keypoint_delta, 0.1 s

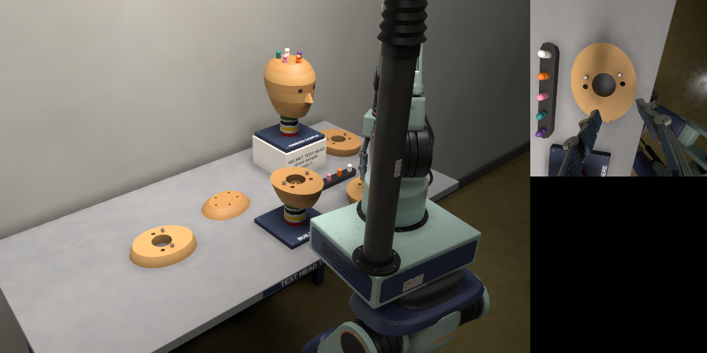R 303 751 1287, -1 100 -1, 90 1 -43, 65. Base. Camera 851, -1 50 86, 100 1 0

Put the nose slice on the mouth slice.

R529526512510500515496500491 B500500500
